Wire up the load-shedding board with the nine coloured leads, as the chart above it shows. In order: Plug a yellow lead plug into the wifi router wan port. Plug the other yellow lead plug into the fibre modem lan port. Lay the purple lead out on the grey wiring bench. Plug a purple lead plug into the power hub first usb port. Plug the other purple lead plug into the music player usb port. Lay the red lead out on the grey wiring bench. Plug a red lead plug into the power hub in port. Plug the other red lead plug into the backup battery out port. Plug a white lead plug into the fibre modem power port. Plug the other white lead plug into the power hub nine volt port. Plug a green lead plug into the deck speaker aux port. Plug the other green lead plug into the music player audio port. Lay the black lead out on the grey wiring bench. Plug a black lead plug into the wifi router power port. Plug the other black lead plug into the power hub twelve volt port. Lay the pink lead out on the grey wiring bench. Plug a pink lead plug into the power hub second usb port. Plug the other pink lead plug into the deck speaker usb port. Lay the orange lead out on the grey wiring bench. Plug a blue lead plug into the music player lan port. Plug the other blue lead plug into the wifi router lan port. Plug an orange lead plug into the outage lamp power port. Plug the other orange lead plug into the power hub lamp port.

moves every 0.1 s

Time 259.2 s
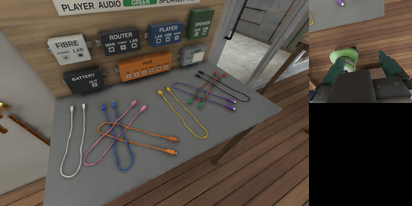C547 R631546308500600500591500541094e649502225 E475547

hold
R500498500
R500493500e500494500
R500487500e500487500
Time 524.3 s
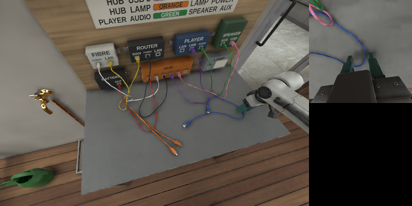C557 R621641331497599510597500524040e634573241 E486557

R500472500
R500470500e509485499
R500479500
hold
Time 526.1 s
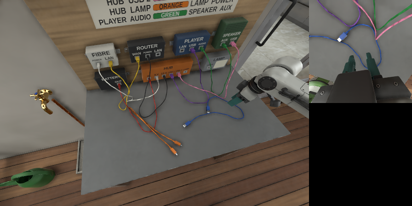C557 R600626334485598513567500575032e637565245 E486557

R491497501503473504500
R492498501503473504500
R491498501502473504500
R492498501502473505500e500491510
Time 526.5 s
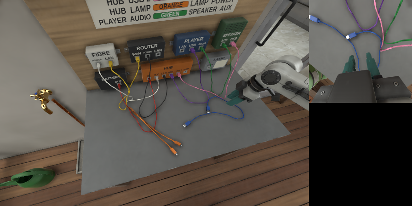C557 R596625335475596509533500595032e637562247 E486557

R491498501501473505500e499490513
R492499501501473505500
R491499501500473505500
R492499501500473504500
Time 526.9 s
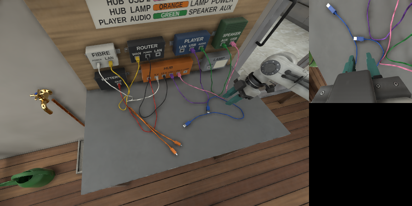C557 R592625335466594498494500600032e636559253 E486557

R492498501499473504500
R492499500499473505500
R491499501499473505500e489493524
R491499501498473504500e487492526
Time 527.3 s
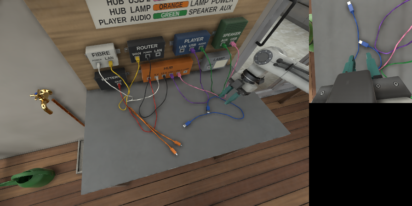C557 R589625335464592484460500592032e632557262 E486557

R491500501498473503500e485493527
R491500501497473503500
R491500501497473503500
R491501501497473503500
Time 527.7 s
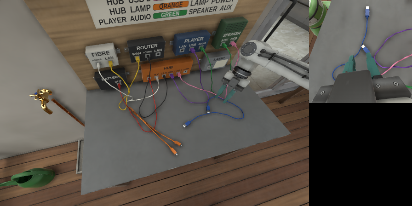C557 R585625336470589465424500565032e625555274 E486557

R491502500496473503500
R490502501496473502500e475495526
R489504501496473502500e473495526
R490506501496474501500
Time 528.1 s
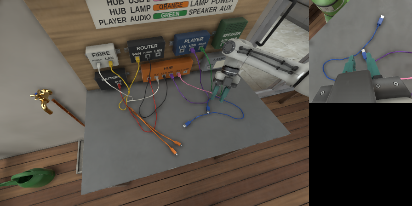C557 R581627336484585451405500531032e615553284 E486557

R491511501497479501500
R493514501498484500500
R496510500498491500500
hold
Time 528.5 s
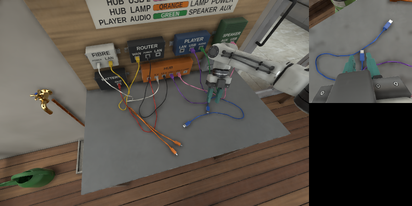C557 R578631337494583445401500512032e606555290 E486557

hold
hold
hold
hold
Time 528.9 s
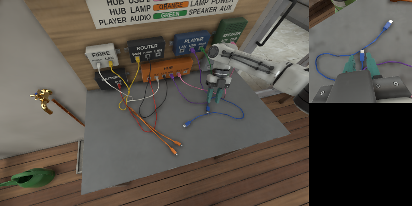C557 R578631337494584445401500512032e606555290 E486557

hold
hold
hold
R500510499500505500500
R500520498500509500500
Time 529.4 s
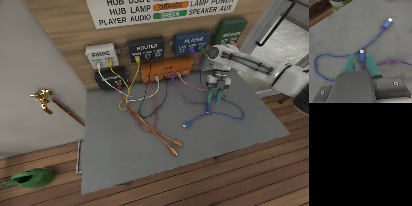C557 R578634337491584446401500517032e605556290 E486557

R500526497500511500500
R500526498501510500500
R500524499501506500500e495510499
R500519500
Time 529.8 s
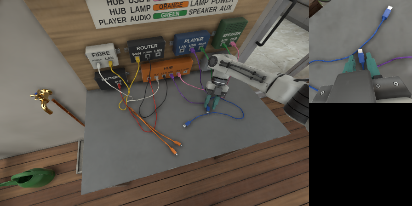C557 R579644336485584448404500527032e604562288 E486557

R500511500
hold
hold
R500499500500500500468
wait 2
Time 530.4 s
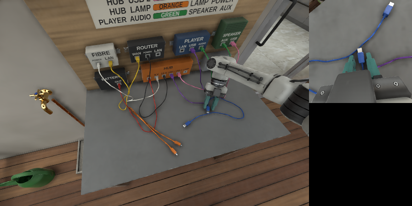C557 R578646336485584448404500528032e602563289 E486557

hold
hold
hold
hold
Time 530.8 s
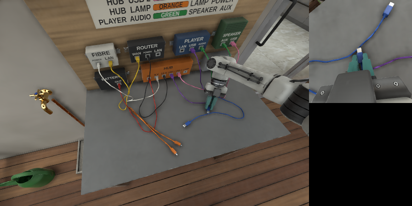C557 R578646336485584448404500527015e602563289 E486557

hold
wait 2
R499484500500501500500
R498469501500503500500
R497462502500512500500
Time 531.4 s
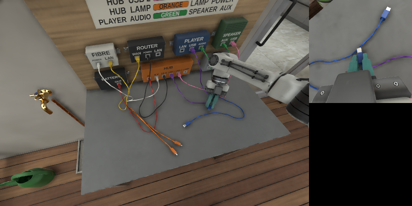C557 R578639336484584448404500529015e606560288 E486557

R494465502499521500500e523486490
R493468503500525500500e524488488
R492471504500526500500e523491485
R490474504500527501500e521496485
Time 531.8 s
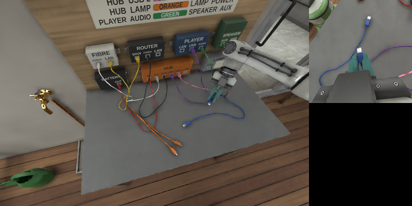C557 R575626337469584456419501559015e615556282 E486557

R490476505500527501500e521496482
R489478505500526501500
R489479505500526500500
R488480505500526500500
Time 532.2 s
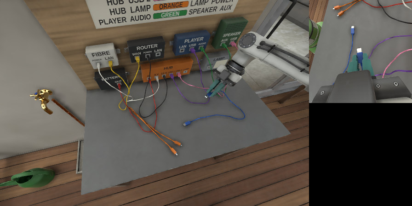C557 R571617340454584472447500585015e624555275 E486557

R488481506500526500500e515498483
R487483507500527500500e514498484
R486484507500527500500e512499485
R486484507500526501500e510501486
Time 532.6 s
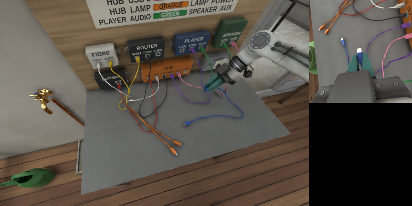C557 R565609342447585491484500599015e629554268 E486557

R486485507500526501500e509500487
R486486508500526500500
R486486510500526500500
R486487511500527500500
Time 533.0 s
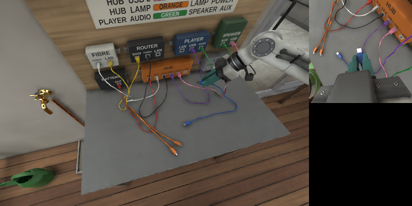C557 R560604346447585509517500599015e632554264 E486557

R487488513500527500500
R487489514500527500500
R487490516500526500500
R487490518500526500500e491504511
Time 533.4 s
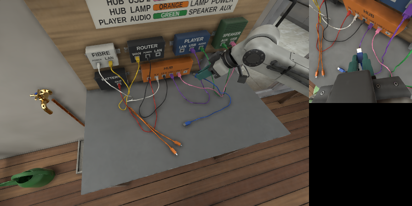C557 R554599352456585530557500582015e631556265 E486557

R488491519500527500500e488504514
R488492520500527500500e484506517
R488493522500526500500e480506521
R488494526500526500500
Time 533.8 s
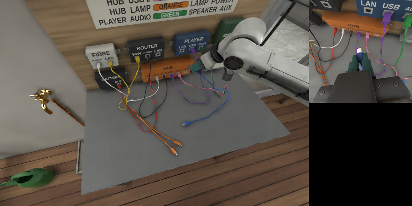C557 R549595361471585544583500555015e624558273 E486557

R488494529500526500500
R488495532500522500500
R488496535501516500500
R490497533501509500500e476491523
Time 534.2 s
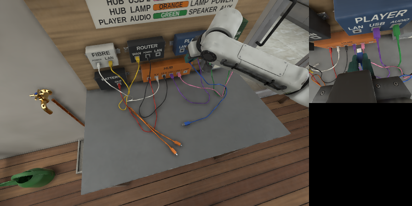C557 R544593374485585551596500527015e612558284 E486557

R492498527
R496499515
R499500505
hold
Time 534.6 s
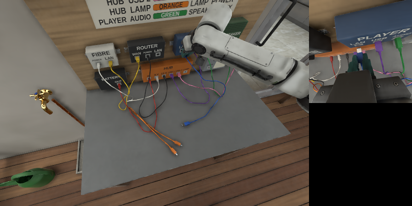C557 R542593382487585552597500524015e607556289 E486557

hold
hold
R499499502
R498499505
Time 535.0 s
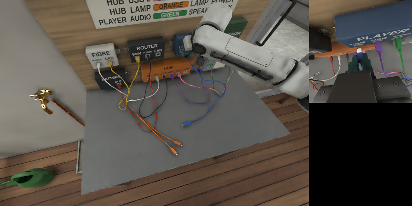C557 R542593382487585552597500524015e607556289 E486557

R498499507
R499500507
R498499507
R498499508
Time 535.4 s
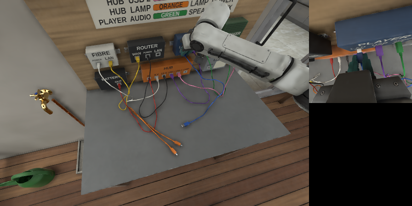C557 R541593384487585552597500524015e605555291 E486557

R497499509
R498499509
R497499510
R497499511
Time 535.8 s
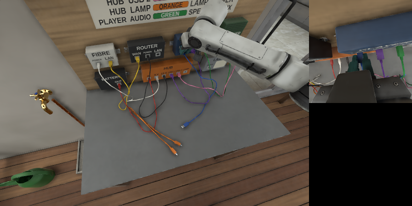C557 R541593387487585551597500524015e603554292 E486557

hold
hold
hold
R499499504
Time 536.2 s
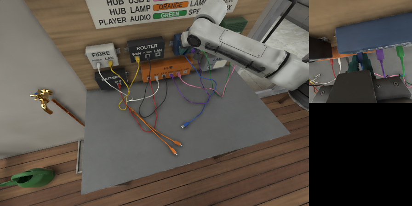C557 R540593387488586549597500524015e602553293 E486557

R500499499
R500499499
R500499499
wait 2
R500499499500500500515
hold
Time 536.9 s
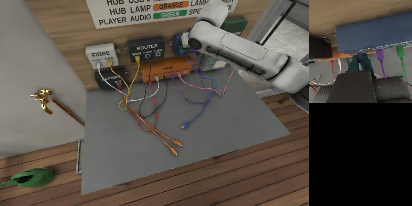C557 R541593387487585552597500524015e603555292 E486557

hold
R500499499
hold
hold
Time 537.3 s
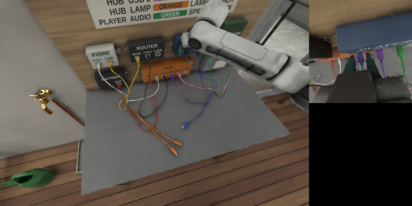C557 R541593387487585552597500524030e603555292 E486557

hold
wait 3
R502488490500500500503e509493497
R505477478500499500500
R510473465500496500500
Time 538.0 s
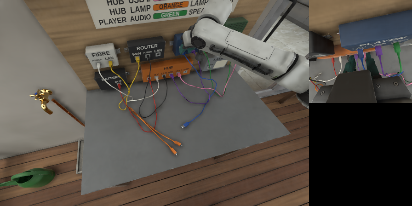C557 R541590384487585552597500524030e607553290 E486557

R512480456500491500500e533497477
R512491452500483500500
R510501453500476500500
R507510457499473500500
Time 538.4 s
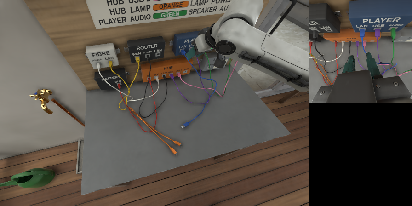C557 R546583366478584549591500541033e621554278 E486557

R505514462499473500500e524504471
R502517465499473500500e520503474
R502518468500472501500e517501477
R500520470500472501500e513502481
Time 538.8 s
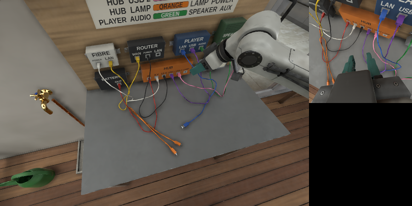C557 R547590349459584535565500576033e630555267 E486557

R500520471500473500500
R499520472499473500500
R500520473500473500500
R500521473500473500500
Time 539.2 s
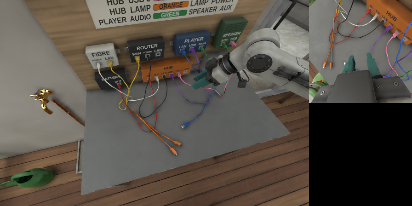C557 R547598339450584519535500594033e633556262 E486557

R499522473500473500500
R499523474499473500500
R499525474499473500500
R498527474500473500500e495504505
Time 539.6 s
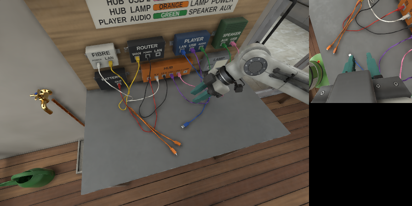C557 R547607327446584498497500600033e632558261 E486557

R499530474500473500500e494505506
R499534475500474500500e491508507
R499537478500476500500e489511508
R499534485500482500500e490510507
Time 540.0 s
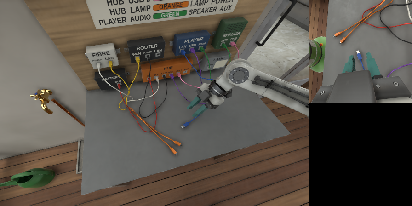C557 R546623316451584476456500590033e629562264 E486557

R500528492500489500500
R500516497
hold
hold
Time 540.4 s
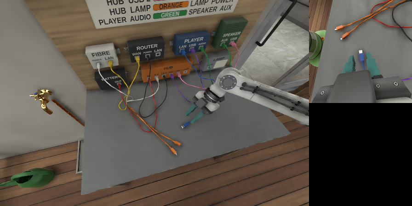C557 R546631313454584471447500585033e626565265 E486557

hold
hold
R500510499500499500497
R500520498500498500500
R499526498500498500500
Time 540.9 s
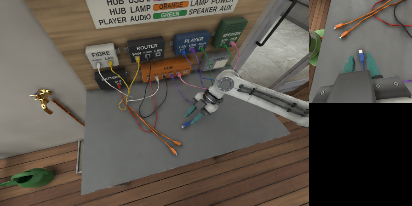C557 R546635313454584471446500584033e625567265 E486557

R499527498
R500524499
R500519500
R500510500
